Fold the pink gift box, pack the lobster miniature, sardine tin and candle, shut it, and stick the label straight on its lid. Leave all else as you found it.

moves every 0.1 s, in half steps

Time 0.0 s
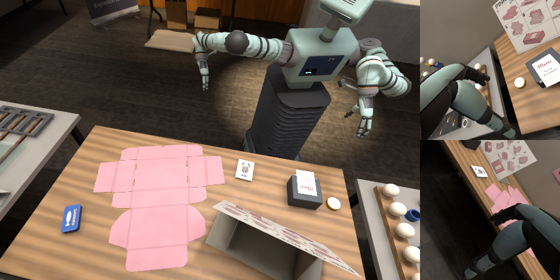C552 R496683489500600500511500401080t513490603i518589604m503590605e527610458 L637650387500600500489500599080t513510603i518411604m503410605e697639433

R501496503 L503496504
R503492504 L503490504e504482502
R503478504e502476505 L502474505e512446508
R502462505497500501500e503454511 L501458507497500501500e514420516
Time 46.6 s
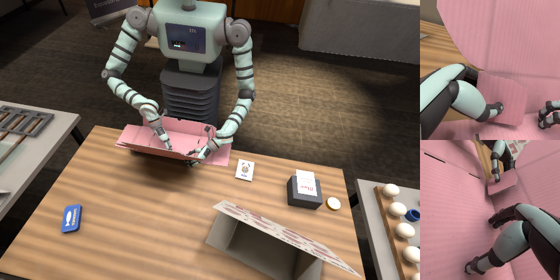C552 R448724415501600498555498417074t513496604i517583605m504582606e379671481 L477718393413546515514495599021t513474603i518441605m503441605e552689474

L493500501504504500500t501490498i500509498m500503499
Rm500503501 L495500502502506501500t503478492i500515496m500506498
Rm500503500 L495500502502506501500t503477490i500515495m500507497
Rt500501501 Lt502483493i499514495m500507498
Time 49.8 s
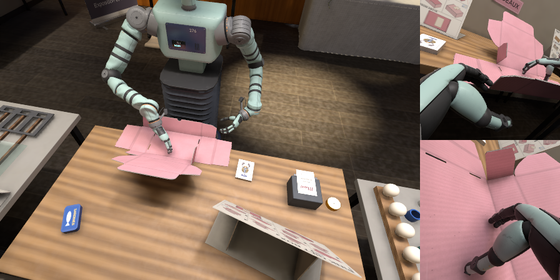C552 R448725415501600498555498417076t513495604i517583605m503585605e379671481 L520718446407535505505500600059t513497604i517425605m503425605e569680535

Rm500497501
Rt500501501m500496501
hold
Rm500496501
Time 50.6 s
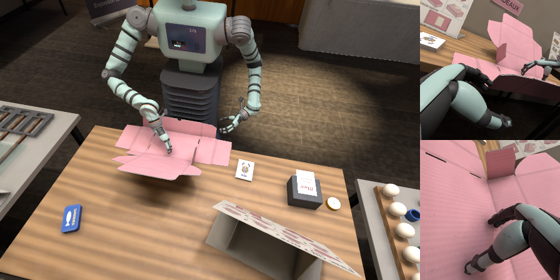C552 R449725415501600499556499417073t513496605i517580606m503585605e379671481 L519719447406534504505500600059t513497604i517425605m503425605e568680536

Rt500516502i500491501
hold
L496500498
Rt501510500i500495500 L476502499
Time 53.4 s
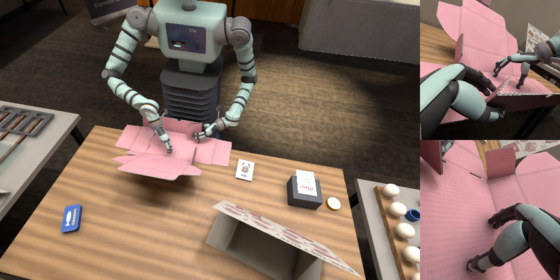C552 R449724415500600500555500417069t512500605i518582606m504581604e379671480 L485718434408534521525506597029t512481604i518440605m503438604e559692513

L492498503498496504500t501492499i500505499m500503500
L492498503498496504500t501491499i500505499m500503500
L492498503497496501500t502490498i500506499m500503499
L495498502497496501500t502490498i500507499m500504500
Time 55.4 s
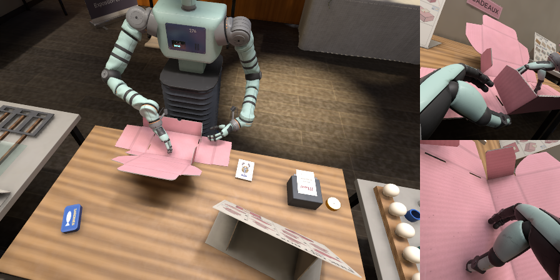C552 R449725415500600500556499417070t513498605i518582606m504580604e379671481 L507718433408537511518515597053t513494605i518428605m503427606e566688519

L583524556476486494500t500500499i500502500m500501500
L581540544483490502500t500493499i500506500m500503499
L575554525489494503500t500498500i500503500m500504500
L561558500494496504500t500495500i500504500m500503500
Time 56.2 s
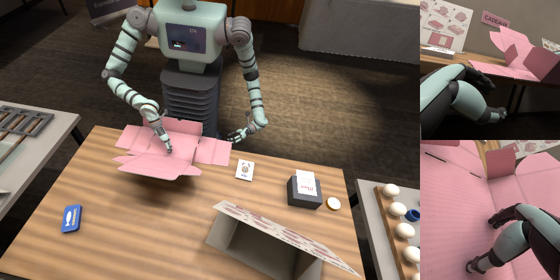C552 R449725415500600499555499417071t512498604i517582606m504581604e379671481 L531734437407538497509530595038t513485604i518434605m503434605e563689520

Lm500499500
hold
L498506495t500501500
L497520487
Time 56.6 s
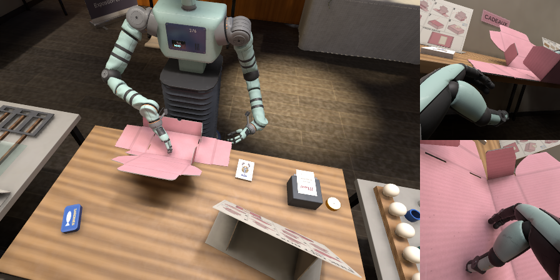C552 R449725415500600499555499417071t512498605i517582606m504581604e379671481 L531735437408538497510530595043t513488604i518433605m503433605e563689519

L496522478
L493512465
L491502457
L490496454
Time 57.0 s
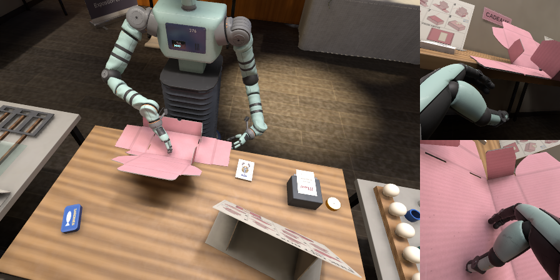C552 R449725415500600499555499417071t512498605i517582606m504581604e379671481 L530738431407538498510530595043t513489604i518433605m503433605e561691511

L494482463494500499500
L498458481485504499500
L498442490476508499500
L496438491469510500500m500498500
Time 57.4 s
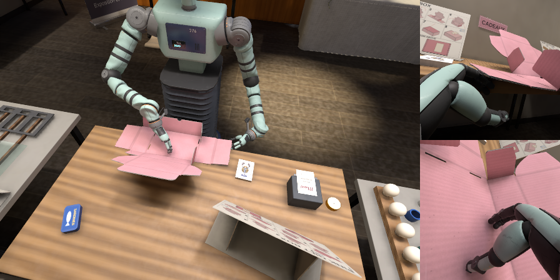C552 R449725415500600499555499417071t512498605i517582606m504581604e379671481 L529731425408538496512539591042t513489604i518433605m503434605e562691509

L490442493464510500500m500498500
L487446495464510500500
L482450495464512500500
L479452496465512498500
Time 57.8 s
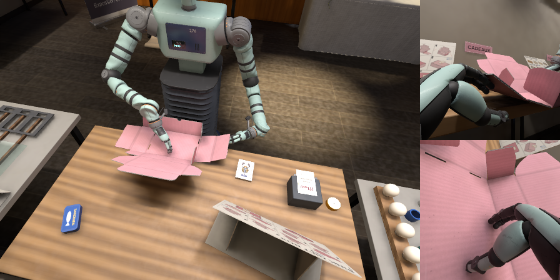C552 R449725415500600499555499417071t512498605i517582606m504581604e379671481 L526719423407537494519562576043t513489604i517433605m503432605e561691507

L478454495466512496500
L474456493466514496500
L471460492467514494500i501499500
L470464493469514491500
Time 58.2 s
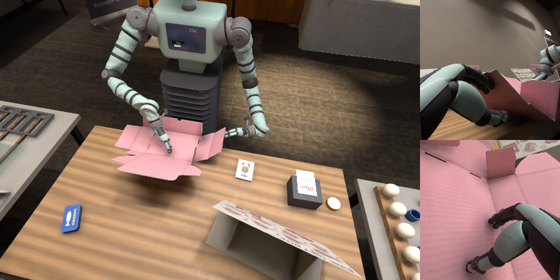C552 R449725415500600499555499417071t512498605i517582606m504581604e379671481 L521711422408538493528578556043t513489604i518434605m503432605e560692504

L470464493471514487500i501498500
L468466492472514485500
L465470493470516484500i500497500
L463472497470516484500i500497501
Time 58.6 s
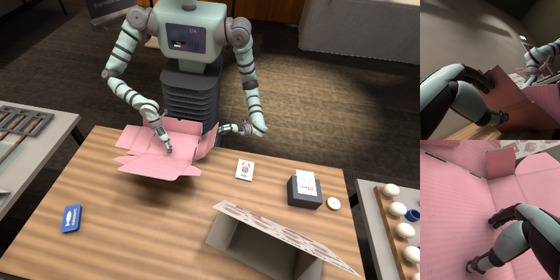C552 R449725415500600499555499417071t512498605i517582606m504581604e379671481 L514704421412546493542585533043t513489604i518433605m503432605e560692499

L462474499472514485500
L462474500472514485500
L479486502i499499500
L508504502509496505500
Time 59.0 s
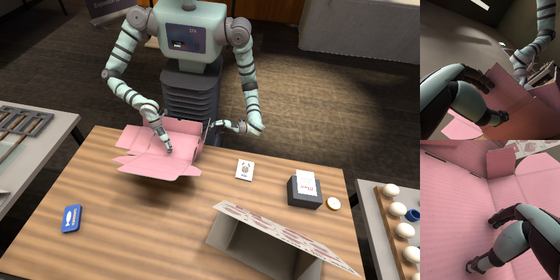C552 R449725415500600499556499417071t512498605i517582606m504581604e379671481 L508700421416553492552585513044t513489604i518432606m503432605e559692496

L530518502525488513500
L535522502528486515500
L534524504530486516500
L534526504530484516500i500500499
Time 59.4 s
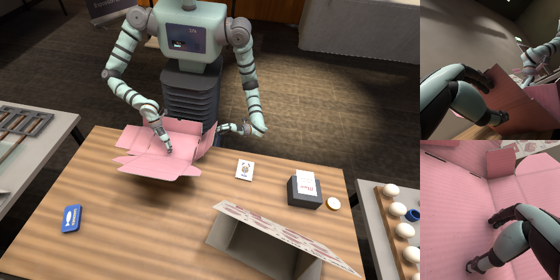C552 R449725415500600499555499417071t512498604i517582606m504581604e379671481 L515705421411545494541585535044t513489604i517431606m503432605e560692499

L533530506529484513500
L530534507532486512500i501500499
L529536508532486512500i501500500
L529536508531486509500
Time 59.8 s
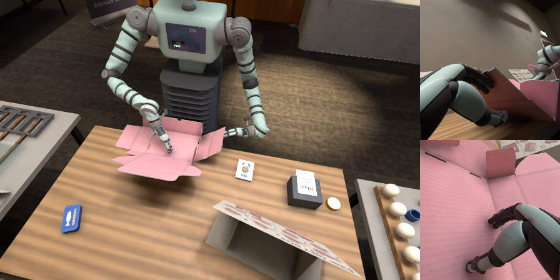C552 R449725415500600499556499417071t512498605i517582606m504581604e379671481 L522712422408538494527577558044t513489604i518432605m503432605e560692504

L521528507523488507500
L510512503512494504500
hold
hold
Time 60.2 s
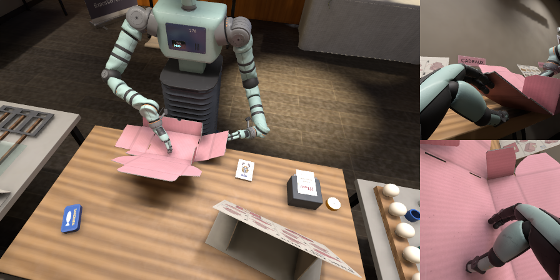C552 R449725415500600499555499417071t512498605i517582606m504581604e379671481 L525716423407535493521570568044t513489604i518432605m503432605e560692505

R498492504i500501500
R497468505502504501500t500501500i500498500m500499501
R503440513504516502500t500505500m500496500
R509424527504526505500t501512501i500493501m500494500
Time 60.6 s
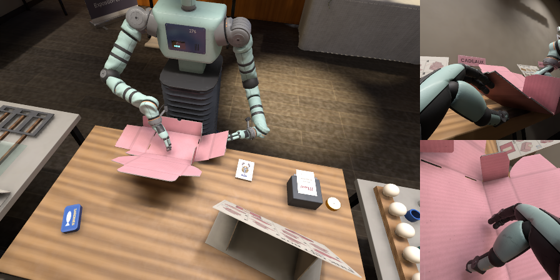C552 R449718416500600501551501414068t512499605i517580606m504580605e378670480 L525716422407536493522570568044t513489604i518432605m503432605e560692505

R513426540502528501500t500502500i500497500m500497500
R516436548501526498500t500506500i500496500m500498500
R517448554500524496500t500499499i500502499m500498500 L499498502
R520460557498522495500t500502499i500498499m500495500
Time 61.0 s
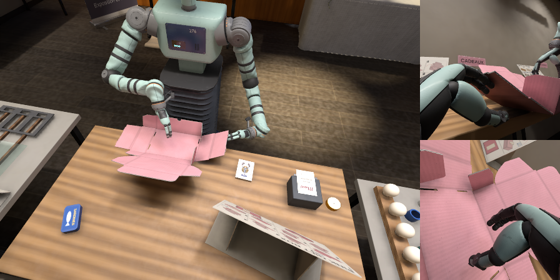C552 R452704425501600502533501406058t513506605i517576606m504576605e379672482 L525716423407536493522570568044t513489604i518432605m503432605e560692505

R520470557496522494500i500497500
R522478558496520494500t500504500i500495500m500495500
R522488558498520495500i500498500m500499500e527532527
R522494554496520495500t500510500i500494500m500497500
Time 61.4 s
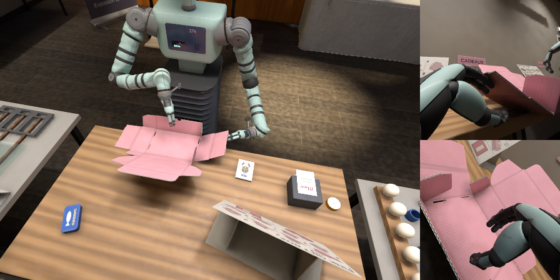C552 R457700438506600499517498402051t513508604i517572605m504571605e384679488 L525716423407536493522570568044t513489604i518432605m503432605e560692505

R520498549493522496500t500502500i500498500
R517506545493526496500t500502500i500495500m500496500
R516518540487538491500t500505500i500496500e538538553
R513526531481544488500t500500501i500498500
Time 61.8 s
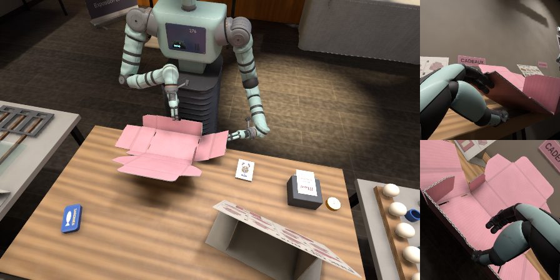C552 R461702447509599490495490401042t513513604i517568605m504568605e393688498 L525716423407536493522570568044t513489604i518432605m503432605e560692505

R508518520486528493500t500505500i500496500m500498500
R503506508495510497500t500498500i501500500m500499500
hold
Rt500497500i500501500
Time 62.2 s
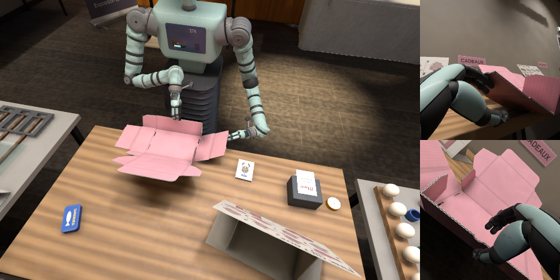C552 R463705449511598482481484403040t513514605i518566605m504567605e396691503 L525716423407536493522570568044t513489604i518432605m503432605e560692505

hold
hold
R496514494t500501500i500499500m500499500
R496532487t500503500i500497500m500497500
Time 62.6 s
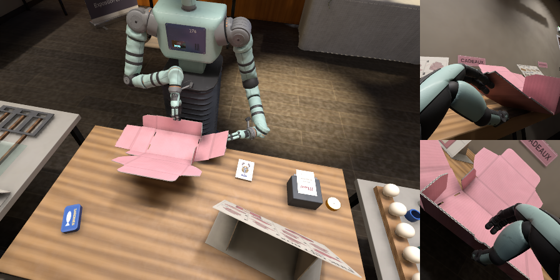C552 R462706448511598482481484403041t513513605i518566605m504566605e395690503 L525716423407536493522570568044t513489604i518432605m503432605e560692505

R495542484t500504500m500499500
R494544481503500499500t501512498i500493499m500496499e481486481
R494544481505498498500t500503500i500496500m500496500e482486477
R495540484t500508498i500494499m500496499e489490483
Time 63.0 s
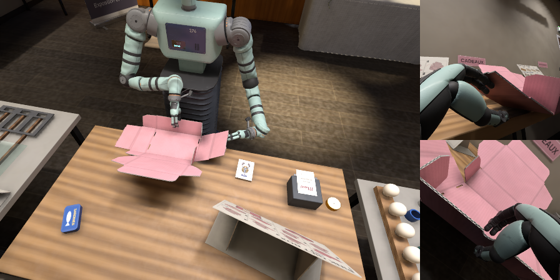C552 R462716444511598484482486403028t513521604i518560605m504563605e391687499 L525716423407536493522570568044t513489604i518432605m503432605e560692505

R496522491t499497501i500500501m500499501e496496491
R498504499i500501500m500499500e499498497
Re501498498
Rt500501500i500498500m500498500
